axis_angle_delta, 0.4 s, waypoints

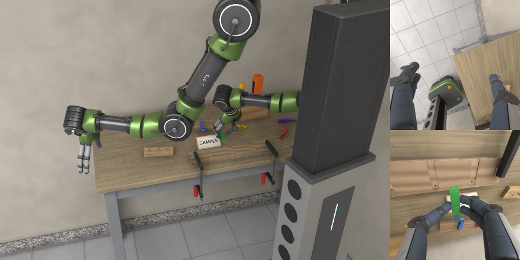R 465 21 95, 31 13 -94, 13 98 18, 11, tips 0 -13 145, 12 15 146, -12 15 146. L 470 591 164, 10 2 -99, 79 -61 7, 126, tips 0 75 145, 12 -74 147, -12 -74 147. Base. Camera -779 784 1038, 75 -38 -53, -46 -89 -1

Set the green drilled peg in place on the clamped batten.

right position: -0.9 10.8 -1.3; rotation: -0.63 0.72 -0.28 11.2; gripper: 0.0; thumb: 0.0 0.8 -0.3; index: 0.0 -0.8 -0.3; middle: 0.0 -0.7 -0.3
left position: 0.0 0.0 0.0; rotation: -0.70 0.70 -0.10 0.1
base: 0.0 0.0 0.0
